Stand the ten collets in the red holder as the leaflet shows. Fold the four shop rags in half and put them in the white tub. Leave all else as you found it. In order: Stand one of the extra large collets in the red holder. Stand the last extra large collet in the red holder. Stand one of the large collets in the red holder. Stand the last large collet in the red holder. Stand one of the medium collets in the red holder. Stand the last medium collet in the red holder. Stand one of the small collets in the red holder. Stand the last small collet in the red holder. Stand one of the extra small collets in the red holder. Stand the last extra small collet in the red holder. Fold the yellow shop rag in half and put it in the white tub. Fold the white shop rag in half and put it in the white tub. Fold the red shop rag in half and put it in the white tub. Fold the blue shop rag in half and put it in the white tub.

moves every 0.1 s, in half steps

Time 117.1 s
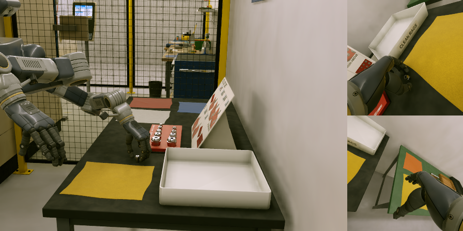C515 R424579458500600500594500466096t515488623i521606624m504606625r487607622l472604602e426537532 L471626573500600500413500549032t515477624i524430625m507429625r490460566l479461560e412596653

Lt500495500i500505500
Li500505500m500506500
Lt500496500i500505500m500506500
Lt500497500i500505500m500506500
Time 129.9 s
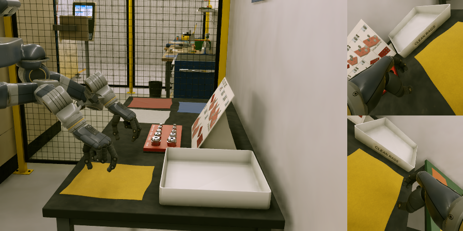C515 R449609509502600500599498485049t515515624i524579625m507579625r490540566l478540560e386566576 L459610578502600500402502517049t515485624i524421625m507421625r490460566l478461560e415590655

R504544509500496500500 L478514413499494498500
R501544504501494498500 L479520417499492498500
R498542499 L484536438500492500500e523510448
R496538499500496500500 L490550462500494500500
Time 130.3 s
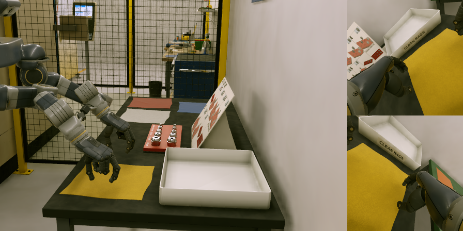C515 R450619510503600500599497488049t515515624i524579625m507579625r490540566l478540560e385571576 L455616562503600500401503512049t515485624i524421625m507421625r490460566l478461560e423591641

R498530499 L494550484
R498520499 L497538495500498500500
R498510499 L498520501
hold
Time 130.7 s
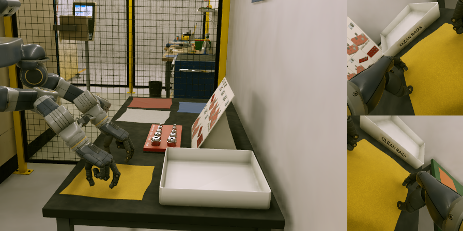C515 R450623510503600500599497489049t515515624i524579625m507579625r490540566l478540560e384574576 L455623561503600500401503510049t515485624i524421625m507421625r490460566l478461560e421595639

L498498499
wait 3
L500500500
R498498501
hold
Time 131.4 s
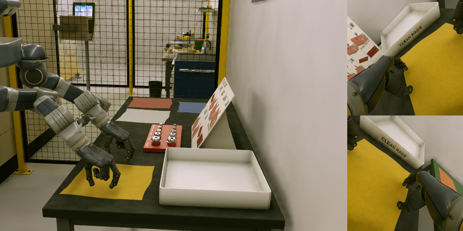C515 R450623510503600500599497489049t515515624i524579625m507579625r490540566l478540560e384574576 L455623561503600500401503511049t515485624i524421625m507421625r490460566l478461560e421596640

hold
hold
R499508498 L498508499
R499518498 L498516499
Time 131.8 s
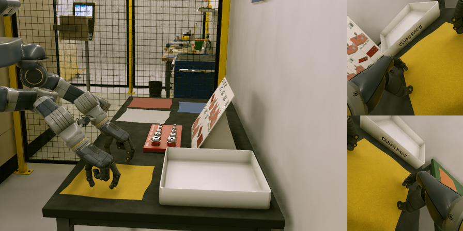C515 R450624510503600500599497489049t515515624i524579625m507579625r490540566l478540560e384574576 L455624561503600500401503511049t515485624i524421625m507421625r490460566l478461560e421596640

R499522498500498500500 L498520499
R498520499 L498518499
R499512498 L496510499
hold
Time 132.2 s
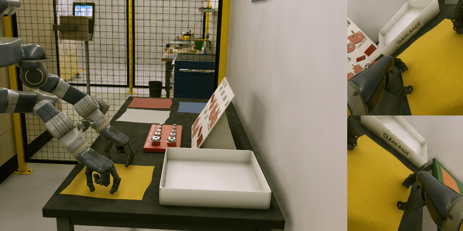C515 R450628510503600500599497490049t515515624i524579625m507579625r490540566l478540560e383577575 L455628561503600500401503510049t515485624i524421625m507421625r490460566l478461560e419598640

hold
R498500499
hold
R498502499 L500502500
R498504499
R498506499 L498502499
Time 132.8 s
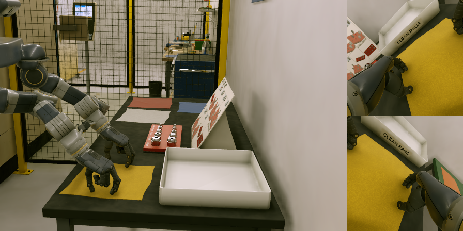C515 R450629510503600500599497490049t515514624i524579625m507579625r490540566l478540560e383578575 L455628562503600500401503510049t515485624i524421625m507421625r490460566l478461560e419598640

R498506499
R498508499 L499502498
hold
L499502498
Lt501501500
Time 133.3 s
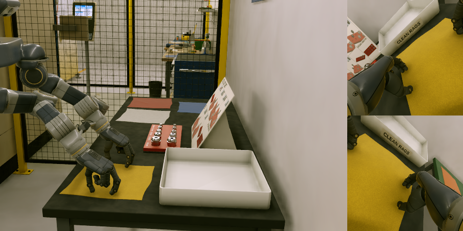C515 R450629510502600500599498490049t515515624i524579625m507579625r490540566l478540560e383578575 L455628562503600500401503511049t514485624i524421625m507421625r490460566l478461560e419598640

hold
R499506498499500498500
hold
Rt500501501
Rt500501501 Lt502501501
hold
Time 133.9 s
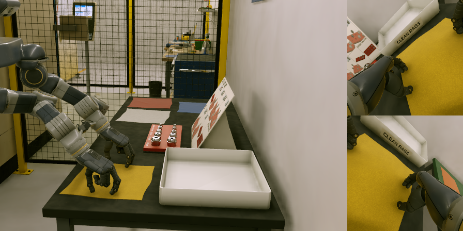C515 R450629510503600499599497490049t515514625i524579625m507579625r490540566l478540560e383578575 L455628562503600500401503510049t514485624i524421625m507421625r490460566l478461560e419598640

L499504498
R498506499
Rt500501500 Lt502501500
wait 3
Rt500505500i500495500m500495500 Lt501495500i500505500m500505500
R499504498
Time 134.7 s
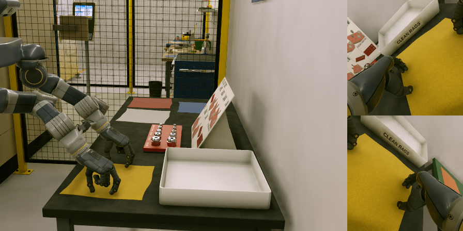C515 R450629510503600499599497490046t515515625i524576626m506576625r490540566l478540560e383578575 L455628562503600500401503511046t514485624i524424625m507423625r490460566l478461560e419598640

Ri500495500m500495500 Lm500505500
Rt500505500i500495500m500495500 Lt501495500i500504500m500505500
Rt500506500i500495500m500495500 Lt501495500i500504500m500505500
Ri500495500m500495500 Lt501495500i500504500m500505500
